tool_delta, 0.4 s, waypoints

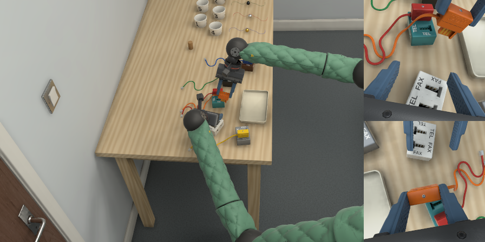R 25 1255 1234, -30 92 -26, -94 -24 23, 44. L -37 1300 1161, 29 65 71, 92 0 -38, 72. Camera 1369, -9 75 66, 99 13 0

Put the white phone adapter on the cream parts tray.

R552516516509494532490 L464505443482500514500
